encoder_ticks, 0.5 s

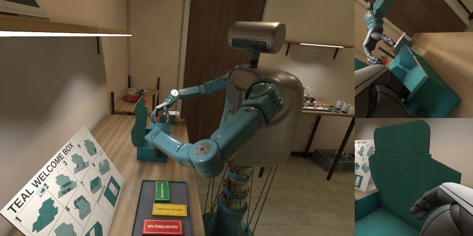R joints 41 57 -52 97 110 -37 -3, 470 -179 125, -20 68 -70, 93 36 10, 64, tips 15 7 125, 21 86 125, 4 86 125. L joints 54 38 -71 92 94 -43 -59, 454 68 50, 15 -21 -97, 0 98 -21, 0, tips 16 -38 122, 16 -56 124, 7 -44 65. Torso joints 375. Base. Camera 325 945 611, 4 -93 -38, -99 -7 7
2510,2700,1454,3147,3300,1628,2017,64,15,7,125,21,86,125,4,86,125,2662,2486,1235,3094,3116,1558,1376,0,16,-38,122,16,-56,124,7,-44,65,375,0,0,2048

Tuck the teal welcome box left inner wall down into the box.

2619,2728,1414,3183,3169,1499,1996,64,14,7,125,21,86,125,4,86,125,2675,2485,1221,3090,3126,1561,1376,0,17,-49,119,18,-44,120,7,-45,63,376,0,0,2048
